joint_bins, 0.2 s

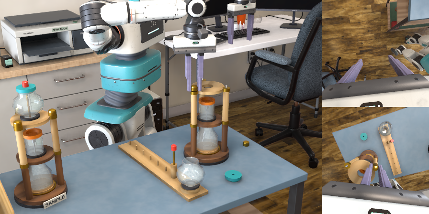R joints 136 53 -124 97 -64 92 96, 450 -321 273, 0 0 -100, -87 -50 0, 22. L joints 118 71 -97 105 -76 106 2, 400 380 259, 0 1 -100, -54 -84 0, 100. Torso joints 392. Base. Camera 950 -1609 779, -40 83 -39, 90 43 -2

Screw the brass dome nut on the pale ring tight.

132 127 122 128 130 126 208 0 128 128 128 128 128 128 128 198 128 128 128 128
